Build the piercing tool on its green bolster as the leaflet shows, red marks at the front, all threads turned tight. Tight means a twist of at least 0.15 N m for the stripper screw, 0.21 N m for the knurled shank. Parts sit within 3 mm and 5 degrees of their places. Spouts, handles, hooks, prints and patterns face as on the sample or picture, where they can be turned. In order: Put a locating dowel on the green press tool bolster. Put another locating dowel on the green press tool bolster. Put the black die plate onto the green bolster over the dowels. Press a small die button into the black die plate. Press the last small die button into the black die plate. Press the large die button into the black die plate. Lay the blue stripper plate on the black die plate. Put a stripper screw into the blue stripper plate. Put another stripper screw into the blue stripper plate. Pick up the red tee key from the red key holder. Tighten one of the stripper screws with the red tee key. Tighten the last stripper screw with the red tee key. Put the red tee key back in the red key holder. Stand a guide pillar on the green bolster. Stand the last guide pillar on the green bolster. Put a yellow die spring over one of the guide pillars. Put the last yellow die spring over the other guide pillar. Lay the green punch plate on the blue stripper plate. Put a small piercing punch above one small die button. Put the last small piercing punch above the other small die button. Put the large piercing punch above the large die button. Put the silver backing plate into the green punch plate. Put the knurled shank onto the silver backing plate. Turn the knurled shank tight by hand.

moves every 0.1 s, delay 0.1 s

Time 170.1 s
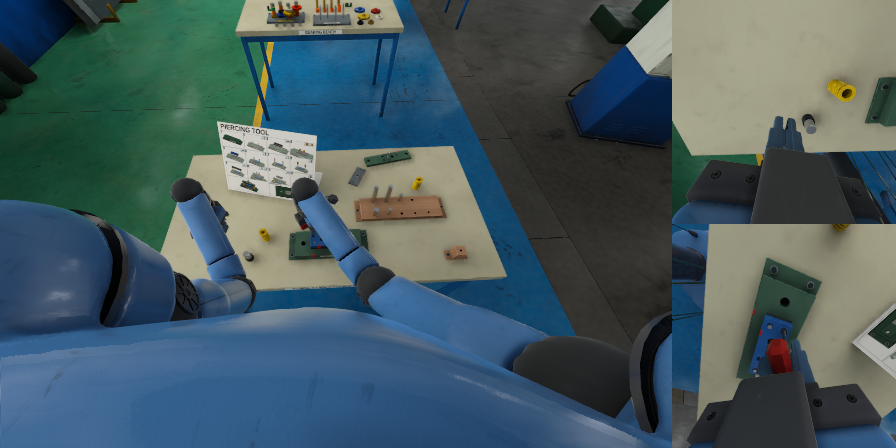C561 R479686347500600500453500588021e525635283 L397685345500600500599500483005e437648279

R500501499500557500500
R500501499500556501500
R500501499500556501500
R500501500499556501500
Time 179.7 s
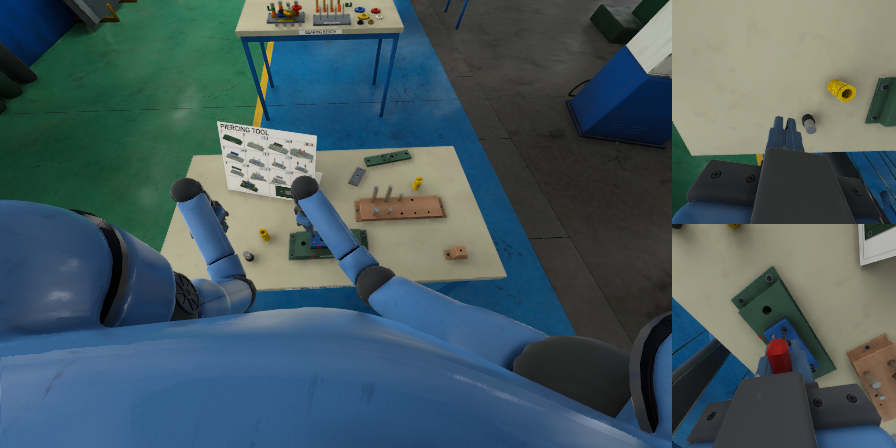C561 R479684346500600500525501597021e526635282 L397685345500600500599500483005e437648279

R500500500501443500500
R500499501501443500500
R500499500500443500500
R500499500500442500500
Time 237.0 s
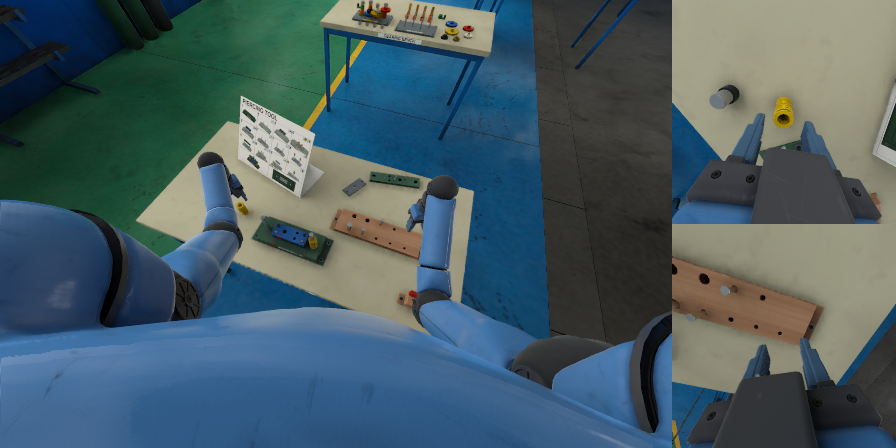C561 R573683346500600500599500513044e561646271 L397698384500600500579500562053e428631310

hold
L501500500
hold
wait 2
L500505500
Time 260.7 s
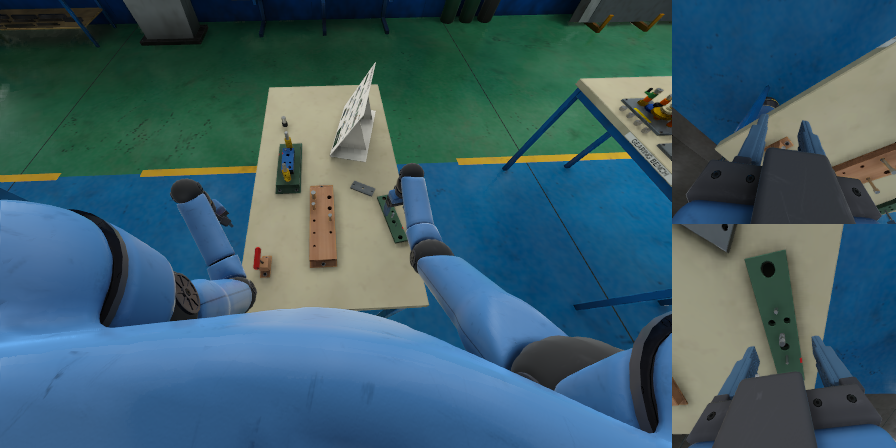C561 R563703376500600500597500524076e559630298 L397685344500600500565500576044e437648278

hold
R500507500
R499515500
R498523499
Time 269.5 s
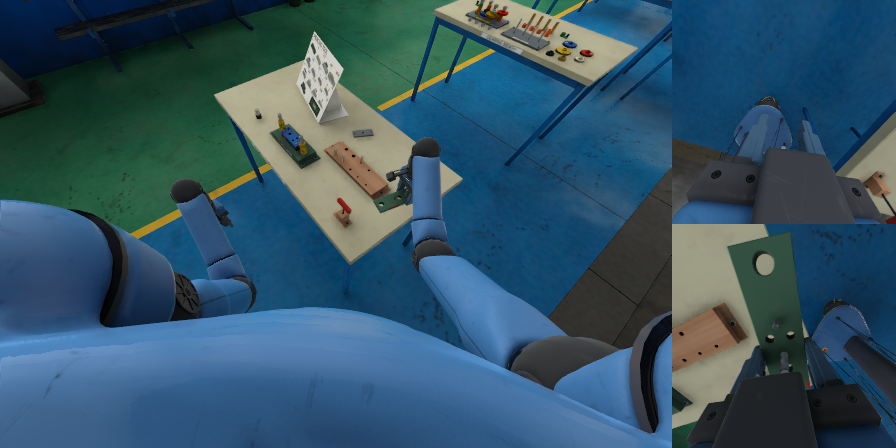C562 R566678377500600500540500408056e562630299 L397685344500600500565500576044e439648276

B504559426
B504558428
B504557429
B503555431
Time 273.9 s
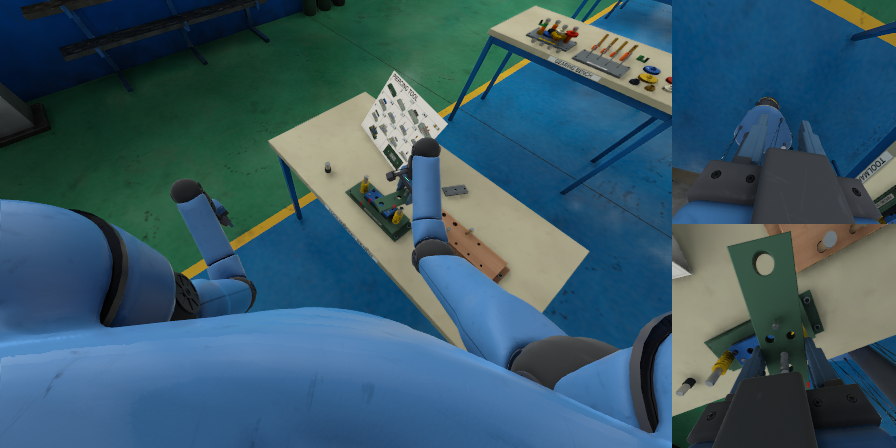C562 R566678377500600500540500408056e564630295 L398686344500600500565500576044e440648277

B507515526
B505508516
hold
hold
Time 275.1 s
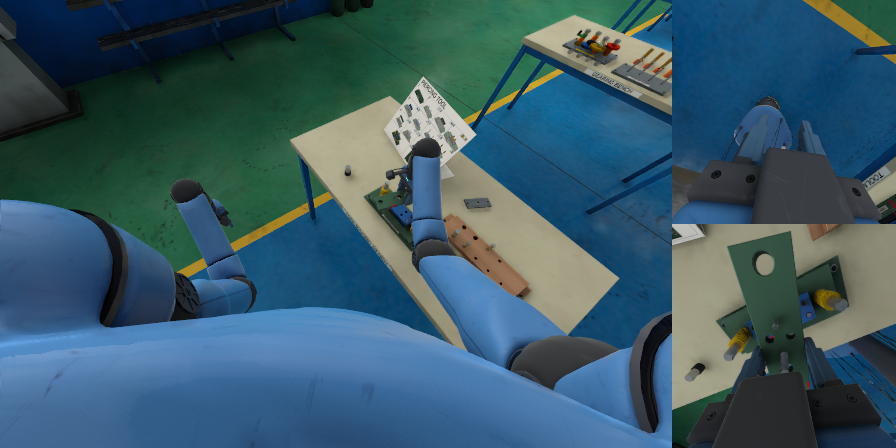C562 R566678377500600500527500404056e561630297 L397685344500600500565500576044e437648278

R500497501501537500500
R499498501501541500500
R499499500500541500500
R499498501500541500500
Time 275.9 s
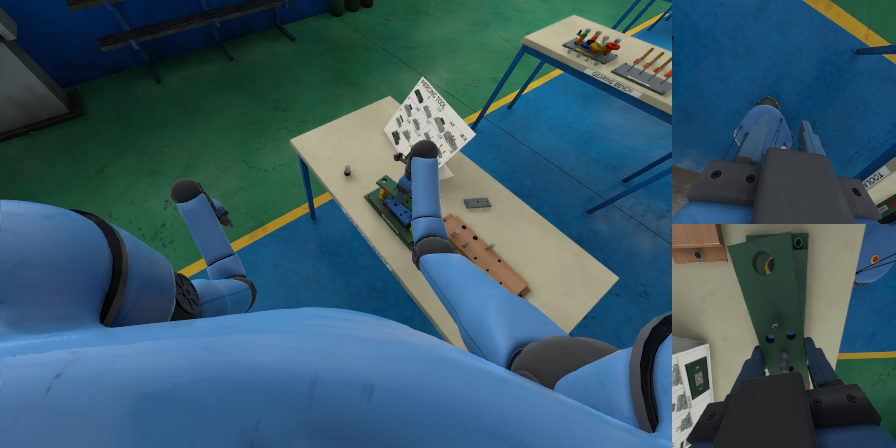C562 R566682378500600500423500436056e560629299 L397685344500600500565500576044e437648278

R499494500501507500500
hold
R499495498500501500500
hold
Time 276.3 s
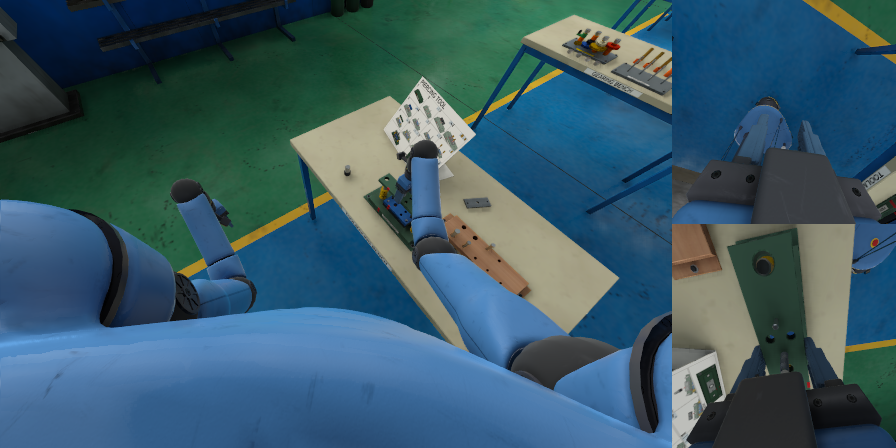C562 R566682379500600500417500444056e561629299 L397685344500600500565500576044e437648278

hold
R500494499
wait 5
R501494498
hold
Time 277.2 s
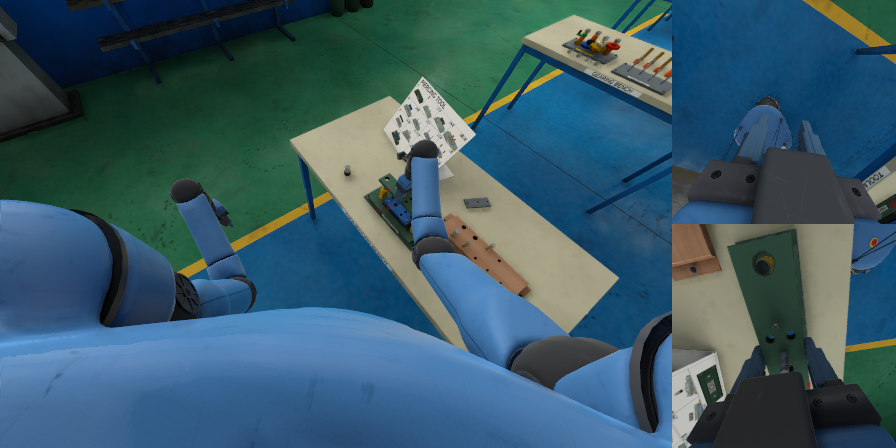C562 R566682379500600500417500444056e561629299 L397685344500600500565500576044e437648278

hold
hold
R502500500
R504505501500501500500
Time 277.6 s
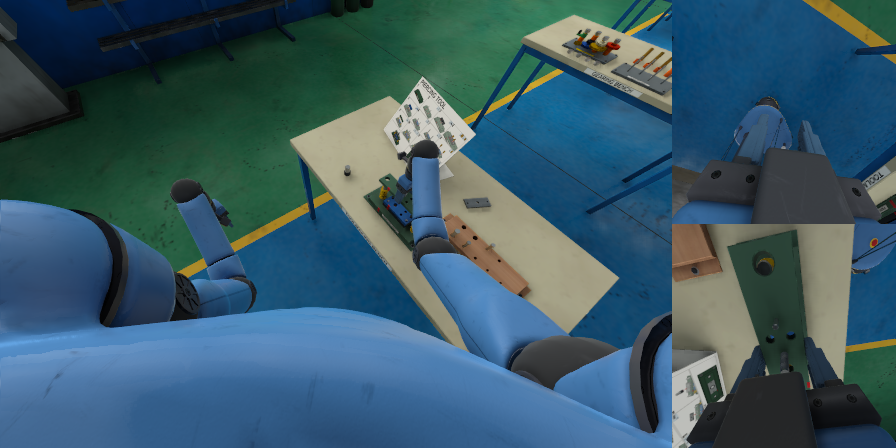C562 R567682379500600500417500444056e561629299 L397685344500600500565500576044e437648278

R504507501
R501506500
R500502499
hold
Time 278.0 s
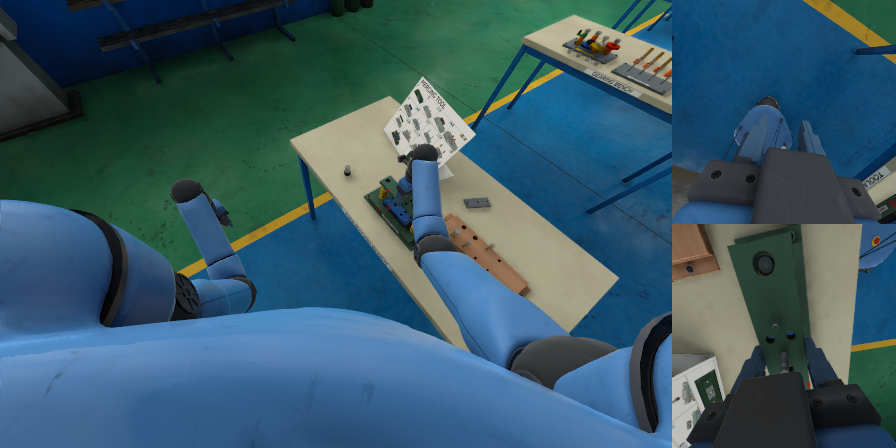C562 R568687379499600500417499444056e561628300 L397685344500600500565500576044e437648278

hold
hold
R500501498
R500508498
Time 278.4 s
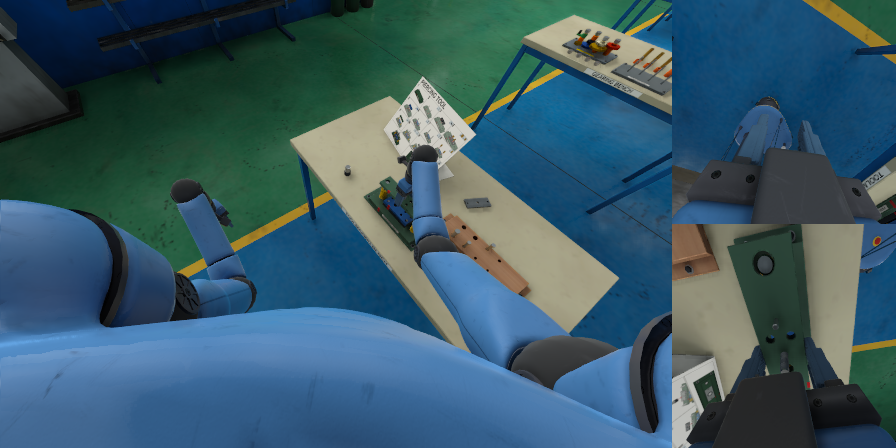C562 R568687379500600500417500444056e561629299 L397685344500600500565500576044e437648278

R500512498
R500511499
R501509499
R500506499
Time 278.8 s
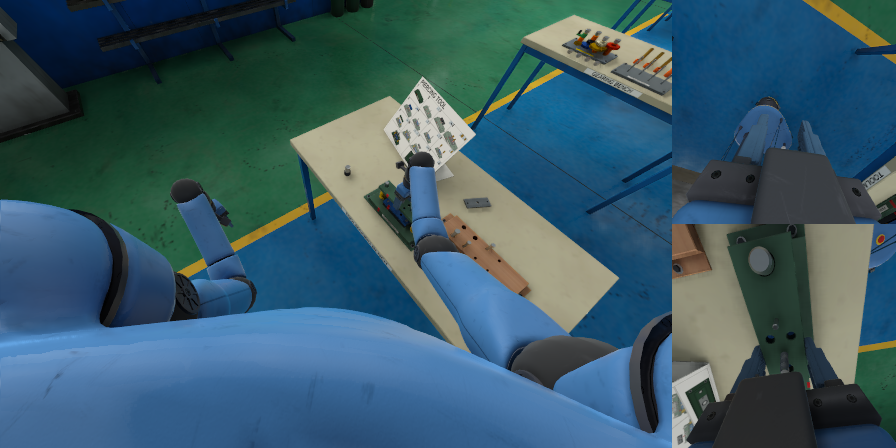C562 R568695379500600500417499444056e561628299 L397685344500600500565500576044e437648278

R500502498
hold
hold
R501506499500500500512
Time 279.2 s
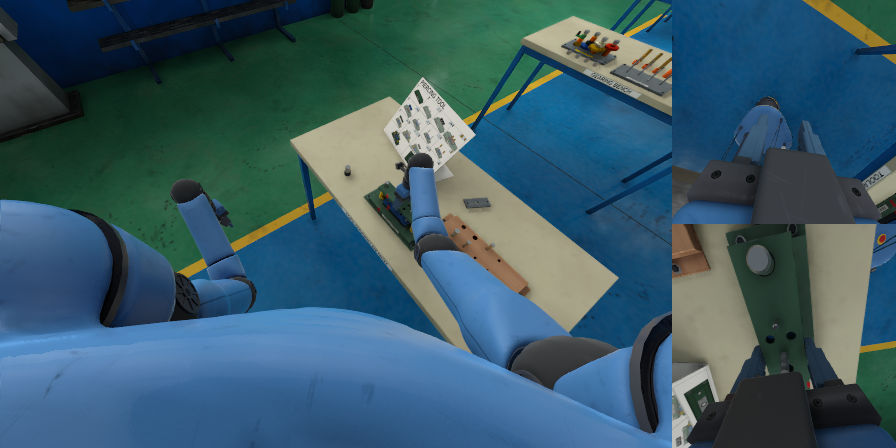C561 R568695380500600500417500445056e562628301 L397685344500600500565500576044e437648278

R500505499
hold
R501503500
hold
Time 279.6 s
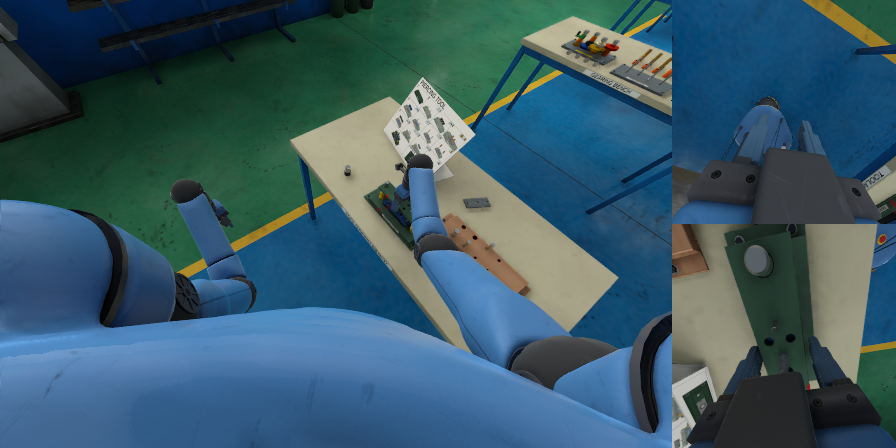C561 R568696380500600500417500445068e562628301 L397685345500600500565500576044e437648279

hold
hold
hold
R499486499
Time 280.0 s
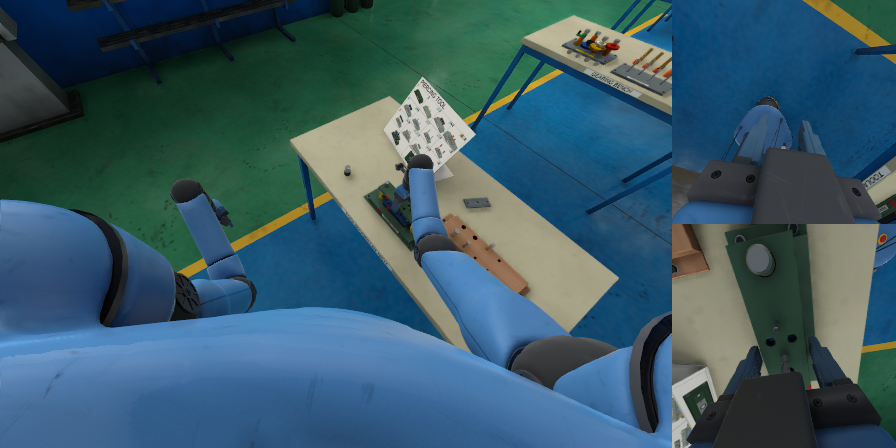C561 R569696380500600500417500445068e562628301 L397685344500600500565500576044e437648278

R501473499500500500464
R507461494500497500500
R515456487500492500500
R528467476500484500500
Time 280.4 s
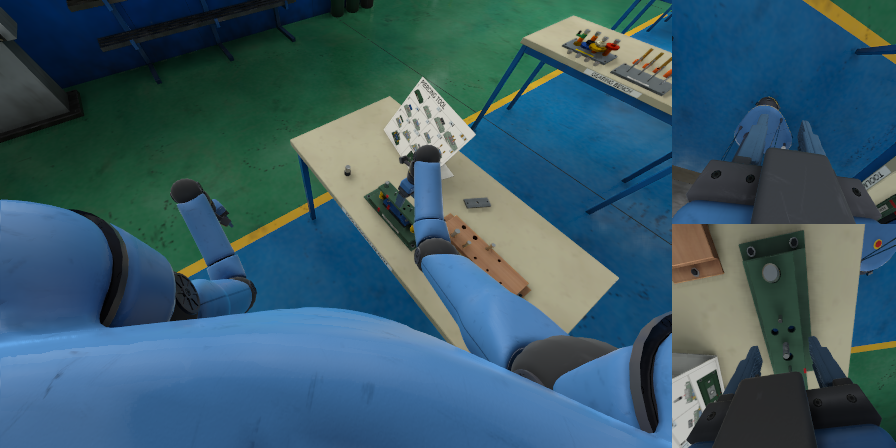C562 R571683378500600501419500442067e562630298 L397685344500600500565500576044e437648278

R540484466499477500500
R546499462499474500500
R548510462499473500500
R549515465499473499500
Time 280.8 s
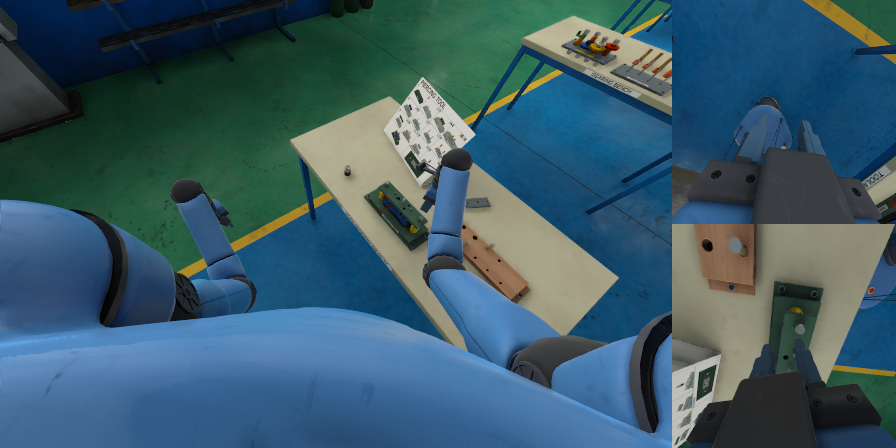C561 R588678364500600501443500418032e568636290 L397685345500600500565500576044e437648279

R551516469500474499500
R553517474500474500500
R555516477500473500500
R555516479499473499500
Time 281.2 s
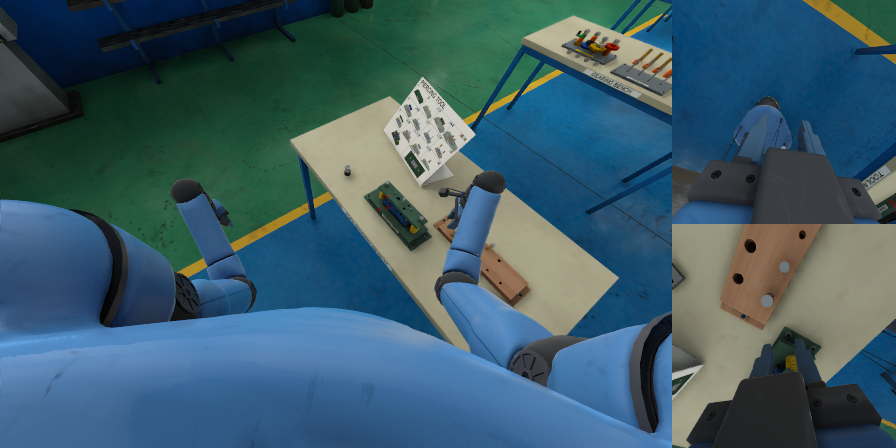C561 R611685351500600501480500402032e575640281 L397685344500600500565500576044e437648278

R556516481499473499500
R557516483500474499500
R557515485500474499500
R555514487500475499500
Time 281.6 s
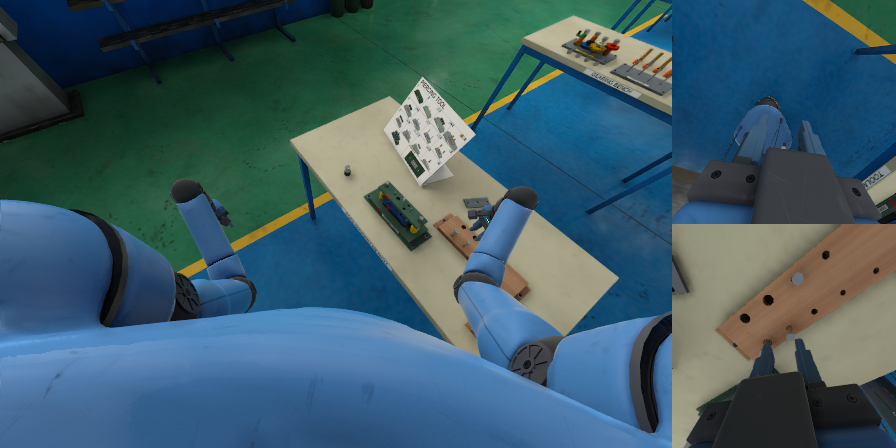C561 R635692343500600500520500402032e585637279 L397685344500600500565500576044e437648278

R549512489500477500500
R536509493500483500500
R522505496500490499500
R510502498500495499500
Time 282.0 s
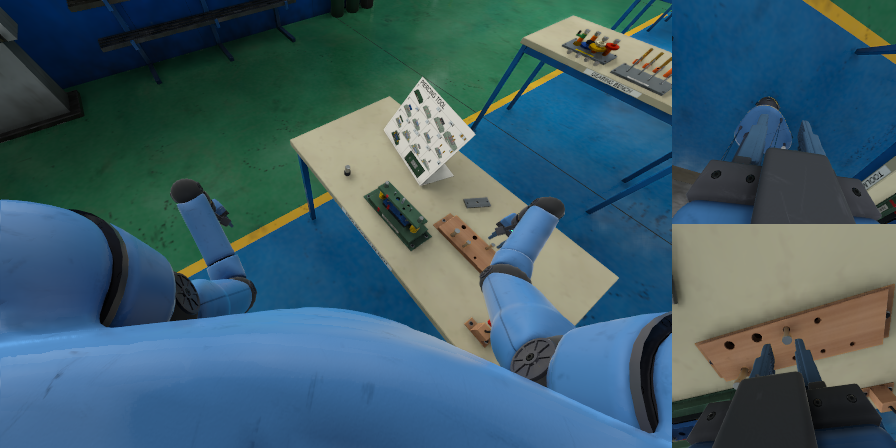C561 R654697339499600500548500412032e598629282 L397685344500600500565500576044e437648278

hold
hold
hold
hold
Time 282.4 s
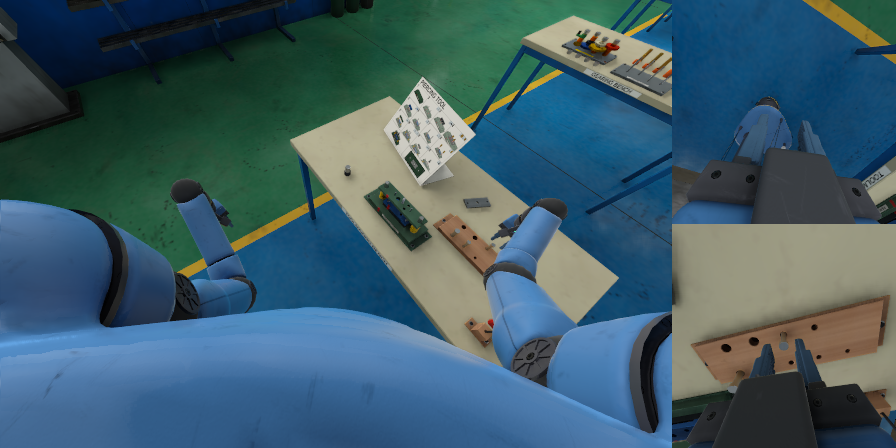C561 R656697339500600500550500413032e600628283 L397685344500600500565500576044e437648278

hold
hold
hold
R500501501
hold
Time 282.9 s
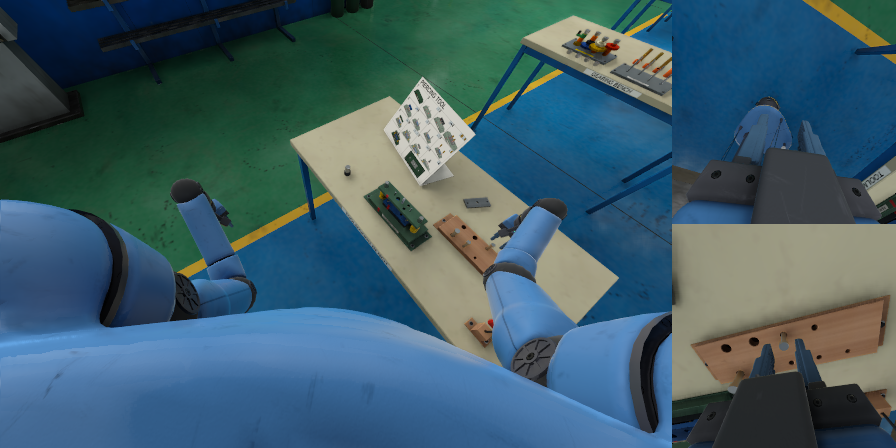C561 R656698339500600500550500413032e599628283 L397685344500600500565500576044e437648278

hold
hold
R500504501
R500509501
R500511500
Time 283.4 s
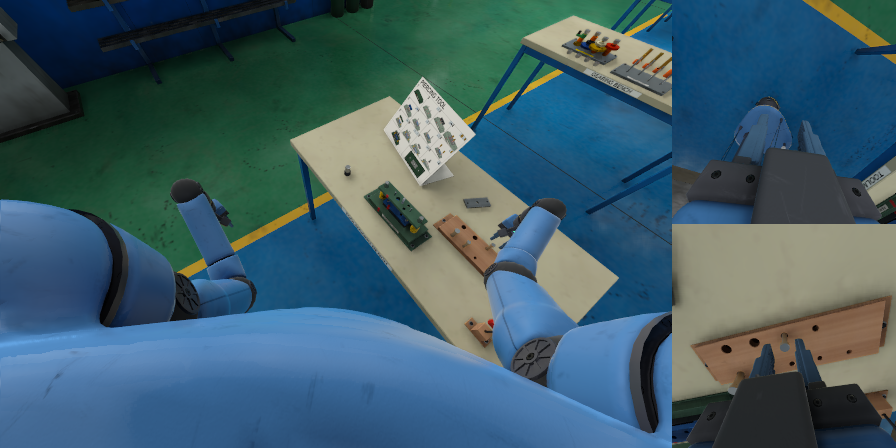C561 R656699339500600500550500413032e600628283 L397685344500600500565500576044e437648278

R500511500501500500479
R500507500
R500503500
hold
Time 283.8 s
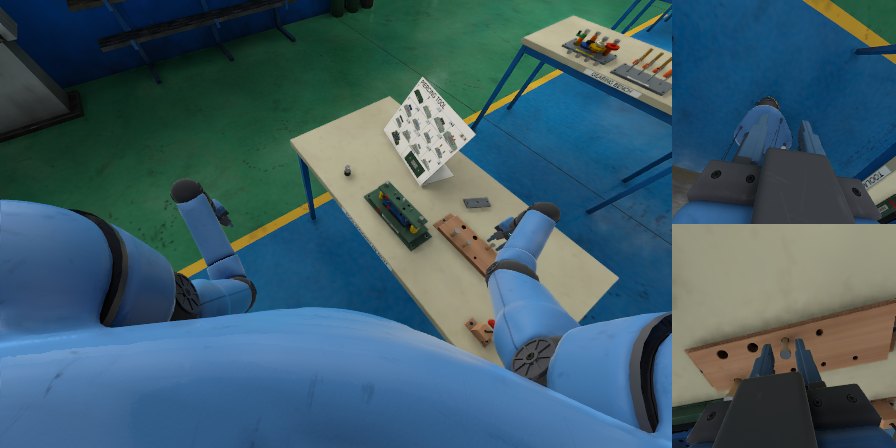C562 R656703339500600501550500413032e600627284 L397685344500600500565500576044e437648278

R500500500
hold
hold
R500500500500500500495
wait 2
R500496500
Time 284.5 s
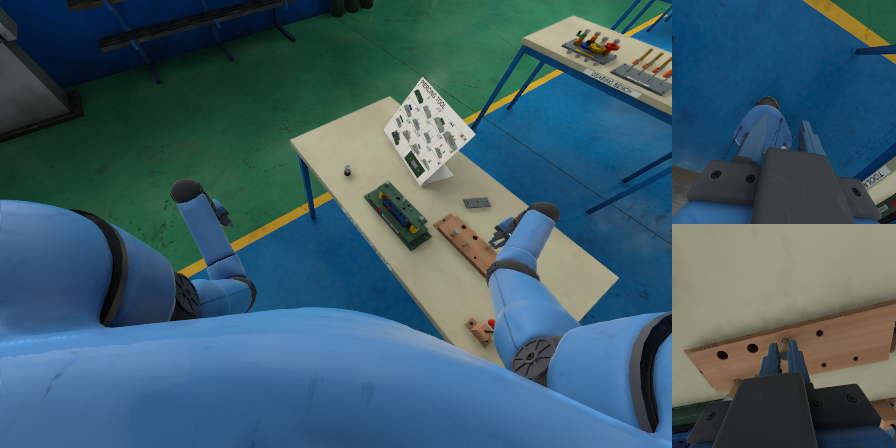C561 R656703339500600501550500413015e601627284 L397685344500600500565500576044e437648278

R500491500
R500485500
R498480500
R489473504
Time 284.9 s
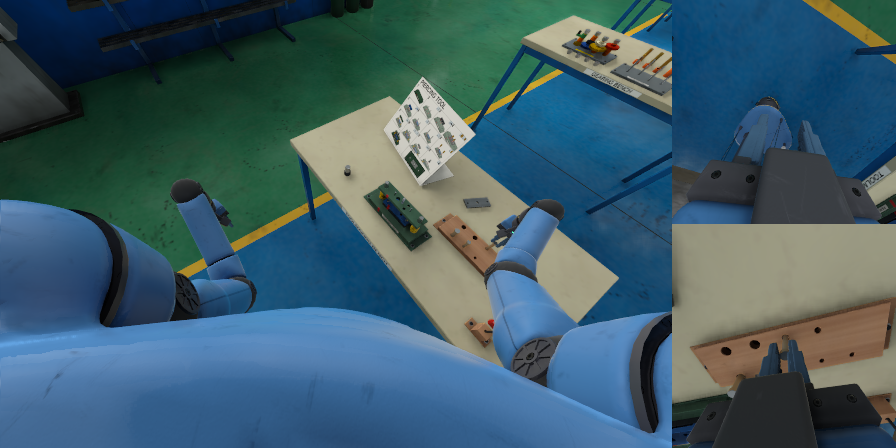C562 R656699339500600501550501413015e600628283 L397685344500600500565500576044e437648278

R477467510
R464467517499499500500
R453472523
R447477526500499500500
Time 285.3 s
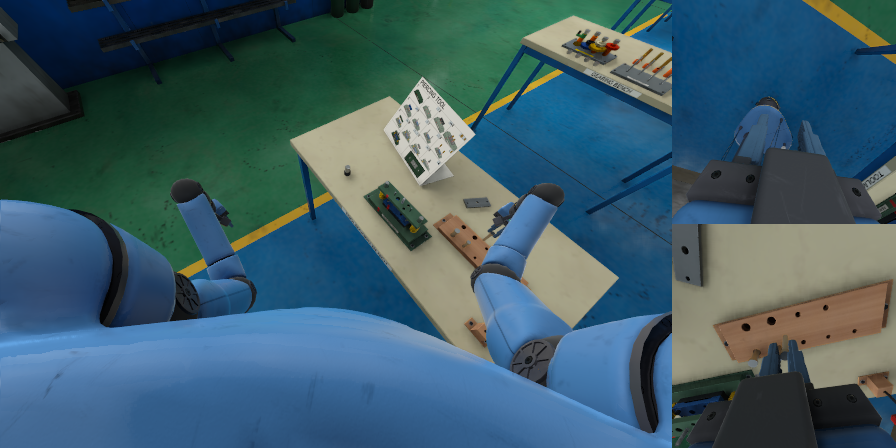C561 R644685345501600500551500414015e594631283 L397685345500600500565500576044e437648279

R445481526500499501500
R445483526500499501500
R446485526500498501500
R445486527
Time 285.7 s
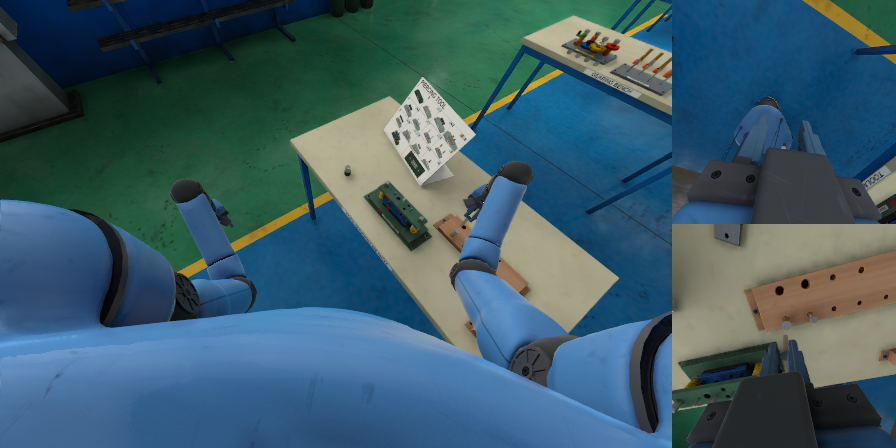C562 R620677356501600500552500415015e583634287 L397685344500600500565500576044e437648278

R445486527500499500500
R444488527500499500500
R444489527500498500500
R447491526
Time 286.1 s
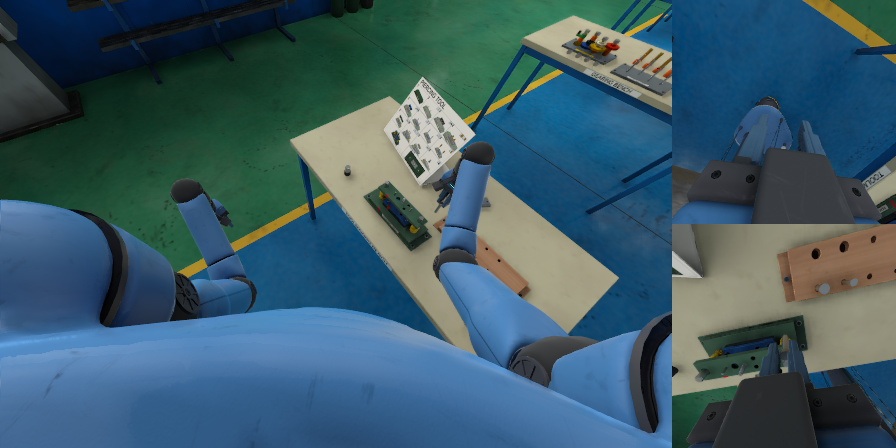C561 R595671368501600500554500416015e574632293 L397685344500600500565500576044e437648278

R452495523500499501500
R466500516501499501500
R481504509
R493503504
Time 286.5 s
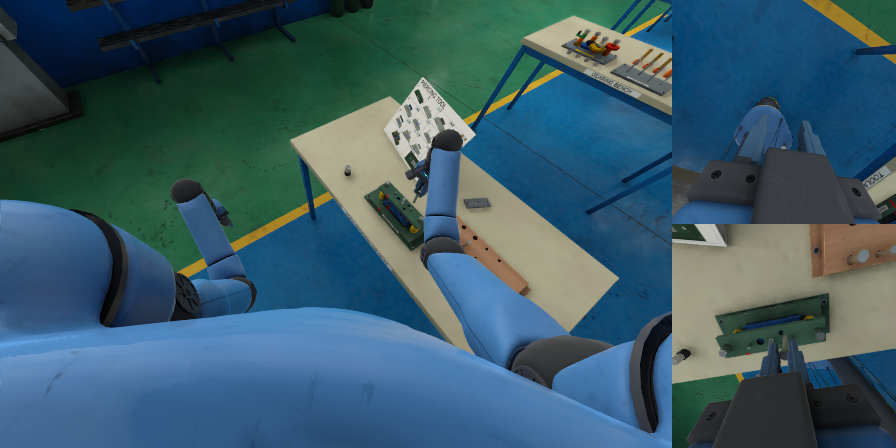C562 R577670377501600500555500417015e566629299 L398685344500600500565500576044e437648278

R498501501
hold
hold
hold
hold
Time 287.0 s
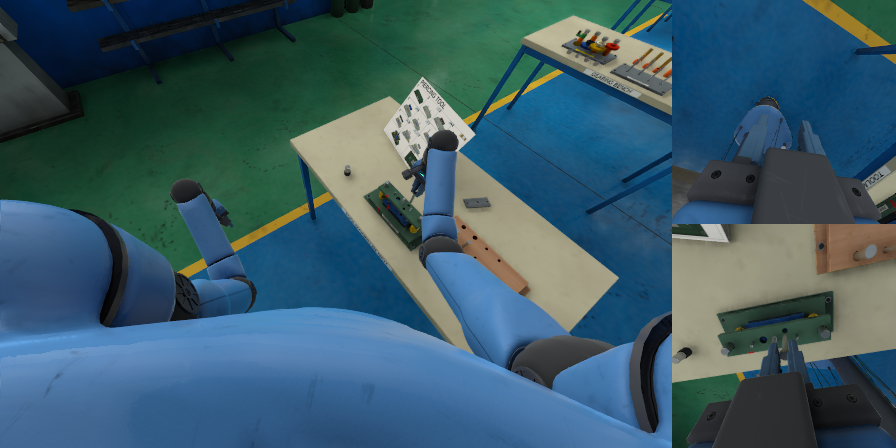C561 R576671377500600501555500417015e565629300 L397685344500600500565500576044e437648278

hold
R501504500
R501508500
R500512500
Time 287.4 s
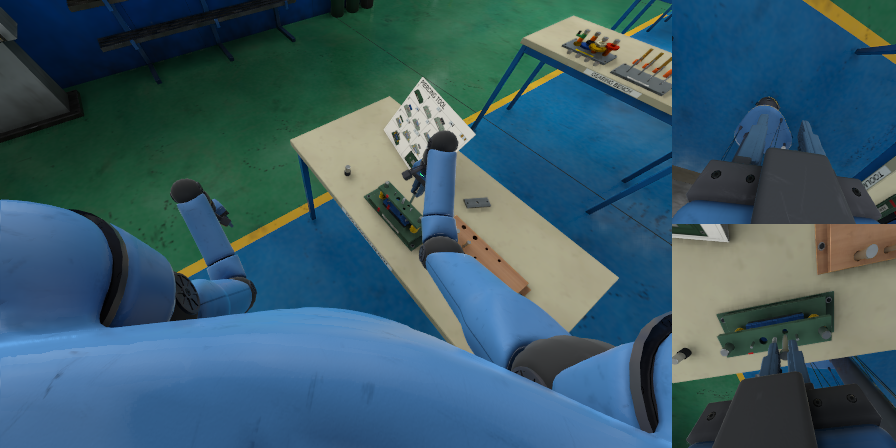C561 R576672378500600501555500417015e565629300 L397685344500600500565500576044e437648278

R499515500
R499515499
R500512499
R500507500
